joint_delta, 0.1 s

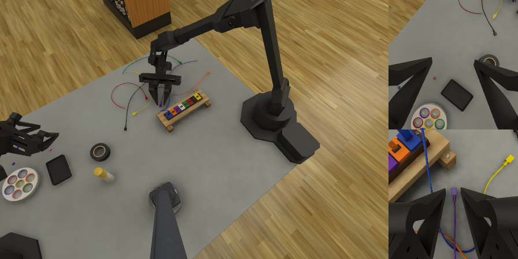R joints 34 29 98 35 69 55, 329 -152 14, -45 35 -82, 62 79 -1, 23. L joints 40 -11 128 13 30 157, 336 207 128, 35 -44 -83, -80 -59 -2, 66. Camera -107 -33 647, 38 -24 -90, -53 -85 0

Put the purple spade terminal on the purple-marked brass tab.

R500502503503496496499
